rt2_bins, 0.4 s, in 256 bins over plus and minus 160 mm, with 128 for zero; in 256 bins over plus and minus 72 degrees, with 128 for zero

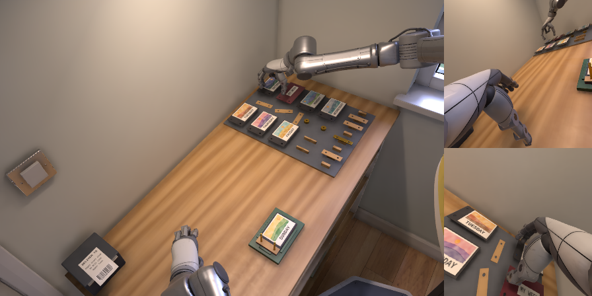R 579 -635 79, 2 0 -100, 95 -32 2, 76, tips 11 5 134, 26 97 135, 7 97 135, -10 44 71. L 610 85 67, 5 -33 -94, -53 79 -31, 104, tips 9 10 133, 25 -112 135, 6 -113 135, -11 -113 131. Base. Camera 342 416 956, 28 -60 -75, -94 -33 -9

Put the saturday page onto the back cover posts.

0 141 70 123 128 128 128 69 128 128 128 128 128 128 128 128 128 128 128 128 128 128 128 128 128 128 0 128 128 128 128 128 128 128 128 128 128 128 128 128 128 128
